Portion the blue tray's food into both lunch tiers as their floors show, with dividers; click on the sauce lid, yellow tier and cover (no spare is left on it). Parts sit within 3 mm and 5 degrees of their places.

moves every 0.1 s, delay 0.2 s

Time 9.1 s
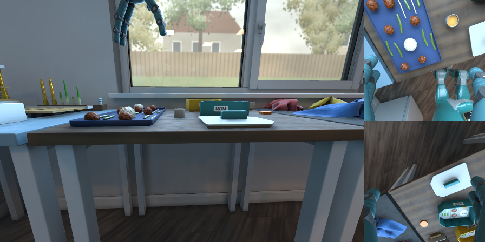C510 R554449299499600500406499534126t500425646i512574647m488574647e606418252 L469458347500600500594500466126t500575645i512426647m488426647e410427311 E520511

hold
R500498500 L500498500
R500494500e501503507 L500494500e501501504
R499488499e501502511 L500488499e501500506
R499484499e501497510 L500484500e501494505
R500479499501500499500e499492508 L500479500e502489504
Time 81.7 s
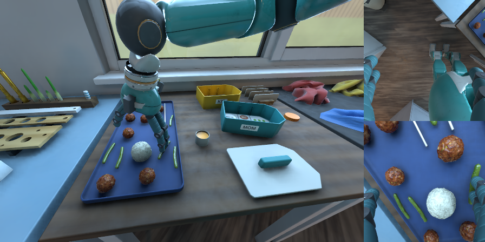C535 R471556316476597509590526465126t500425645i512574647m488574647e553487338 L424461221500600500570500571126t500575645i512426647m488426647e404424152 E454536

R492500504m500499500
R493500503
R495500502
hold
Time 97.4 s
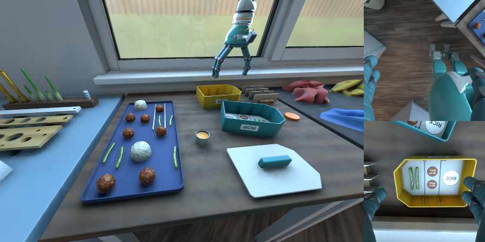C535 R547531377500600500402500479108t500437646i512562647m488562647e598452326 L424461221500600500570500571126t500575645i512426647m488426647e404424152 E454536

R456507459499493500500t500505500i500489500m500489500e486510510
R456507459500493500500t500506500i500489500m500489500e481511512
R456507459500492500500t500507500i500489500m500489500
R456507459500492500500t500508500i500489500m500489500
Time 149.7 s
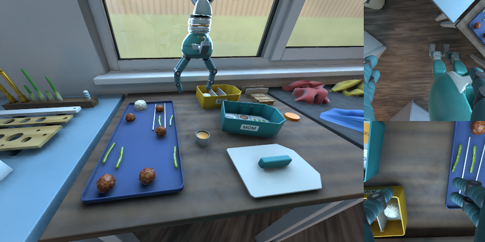C535 R509537353496600500401496484081t500447646i512546646m488543645e584468335 L424461221500600500570500571126t500575645i512426647m488426647e404424152 E454536

R465509464t500509494i500489488m500490491
R465509464500500501500t500509491i500490493m500490497
R465509463500500502500t500510488i500490498m500488499
R465509464t500511489i500488500m500489500e465516501
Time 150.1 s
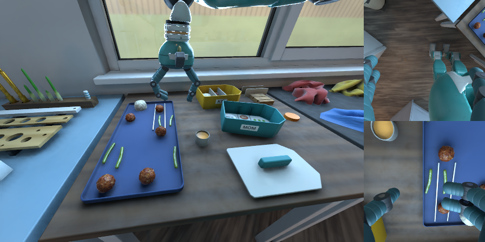C535 R493540337494600499401494484055t500457642i512530632m488529631e573476338 L424461221500600500570500571126t500575645i512426647m488426647e404424152 E454536

R466509464500500502500t500510492i500490500m500495500e463515500
R465508464t500508496i500495500m500496500
R465510463499500502500t500506499i500497500
R465508465t500505500
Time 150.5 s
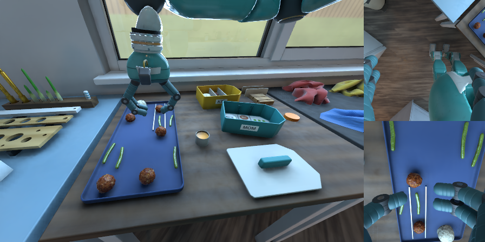C535 R478545321491600499402491484031t500470630i512519631m488518631e558483339 L424462221500600500570500571126t500575645i512426647m488426647e404424152 E454536

R468510466500500502500t500507500
R474509473t500506500
R482507482t500506500
R492504492t500501500i500499500m500499500
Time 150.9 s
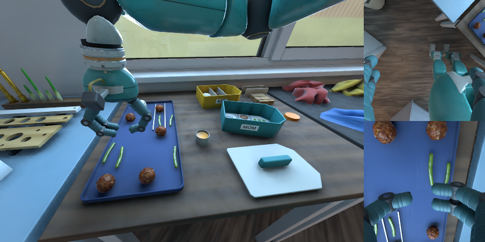C535 R463548306489599498402489485023t500477629i512517631m488517630e540491335 L424461221500600500570500571126t500575645i512426647m488426647e404424153 E454536

R498501497t500503498i500496498m500496499
Rt500501499i500498499m500499499
Rt500502500i500501500m500501500
R500502500t500501501i500502501
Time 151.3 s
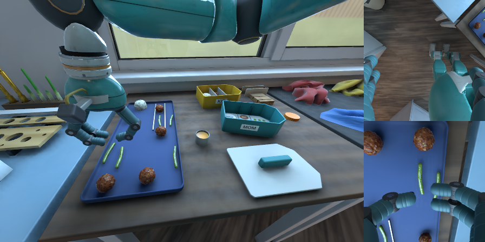C535 R460550302489599498402488485017t500481629i512515630m488515630e535493333 L424461221500600500570500571126t500575645i512426647m488426647e404424153 E454536

R501514498
R502526495
R501532495
R500530496
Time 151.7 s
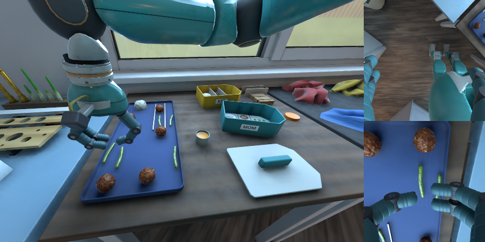C535 R460554302489599498402489485017t500482629i512516631m488516630e535494333 L424461221500600500570500571126t500575645i512426647m488426647e404424153 E454536

R500524498
R500516500
R501509500
hold
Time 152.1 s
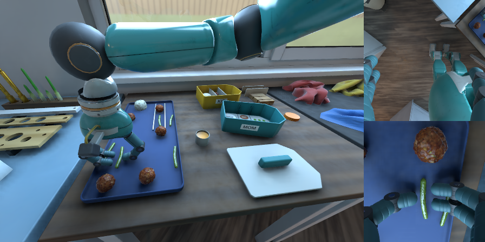C535 R460565300489599498402489485017t500482629i512516631m488516630e535501330 L424461221500600500570500571126t500575645i512426647m488426647e404424153 E454536

R500503500t500499502
Rt500502502i500496500m500496500
Rt500503502i500495500
Ri500495500m500495500
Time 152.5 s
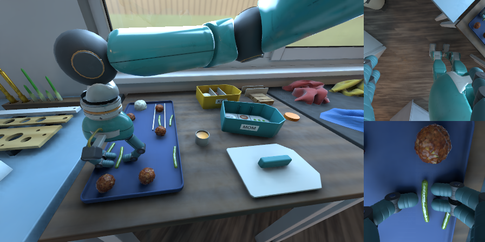C535 R460566300489599498402489485016t500484627i512516631m488516630e535501330 L424461221500600500570500571126t500575645i512426647m488426647e404424153 E454536

Rt500502502i500495500m500495500
Rt500502502i500495500m500496500
Ri500495500m500496500
Rt500497502i500499500m500495501
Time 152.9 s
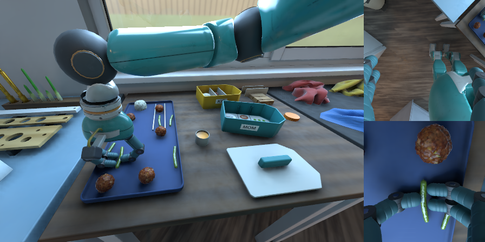C535 R460566300489599498402488485006t500488628i512511631m488511630e535501330 L424461221500600500570500571126t500575645i512426647m488426647e404424153 E454536

Rt500499501i500499499m500499500
Rt500501499i500498498m500499498
Rm500500498
R501502500t500502500i500497499m500498499
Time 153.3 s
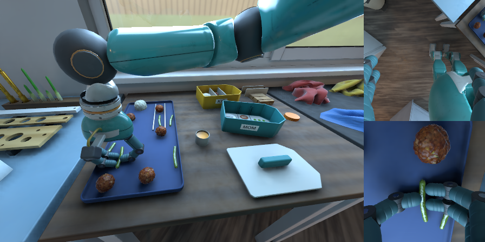C535 R460566300488599498402488485004t500488628i512509631m488509631e535501330 L424461221500600500570500571126t500575645i512426647m488426647e404424153 E454536

R501499500
R500496500
R500492500
R500488500t500503499
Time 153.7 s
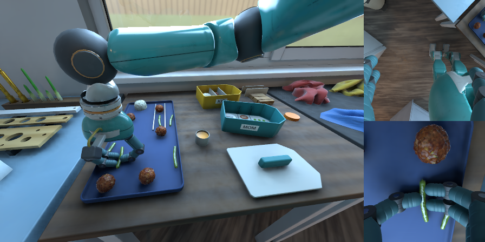C535 R460566300489599498402488485004t500488628i512508631m488509630e535501330 L424461221500600500570500571126t500575645i512426647m488426647e404424153 E454536

R500486501
R500486500
R500491500m500498499
R500497500
